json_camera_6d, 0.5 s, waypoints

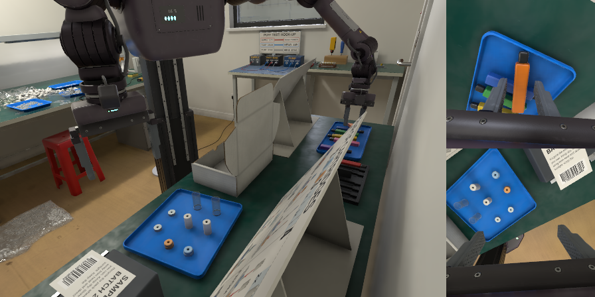R -185 24 477, 6 89 46, -84 29 -45, 110. L 514 -99 1007, -7 97 25, 97 13 -21, 40. Base. Camera 1232, -6 -89 -46
{"right": {"position": [-0.185, 0.024, 0.477], "rotation": [0.533, 0.360, -0.766, -0.844, 0.289, -0.452], "gripper": 0.110}, "left": {"position": [0.514, -0.099, 1.007], "rotation": [0.238, -0.226, 0.945, 0.968, 0.130, -0.213], "gripper": 0.040}, "base": [0.000, 0.000, 0.000]}

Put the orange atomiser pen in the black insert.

{"right": {"position": [-0.185, 0.024, 0.478], "rotation": [0.534, 0.359, -0.766, -0.844, 0.290, -0.452], "gripper": 0.110}, "left": {"position": [0.514, -0.099, 1.007], "rotation": [0.238, -0.227, 0.945, 0.968, 0.131, -0.212], "gripper": 0.031}, "base": [0.000, 0.000, 0.000]}
